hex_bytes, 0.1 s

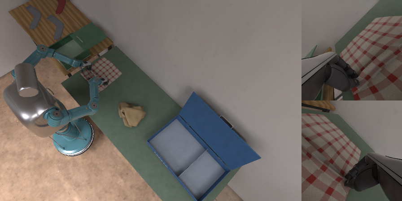R -380 1798 972, 0 100 0, 71 0 71, 0, tips 14 37 125, 21 51 126, 4 52 125. L -554 1798 1147, 0 100 0, -71 0 -71, 0, tips 15 -36 124, 22 -49 125, 7 -49 125. Base. Camera 1827, 4 91 41, 100 -4 0

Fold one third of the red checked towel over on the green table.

800800800800800800B737F972F81E8028A480D7FE868804800800800800800800B4B7F88B981980775D80E80076680B800800800
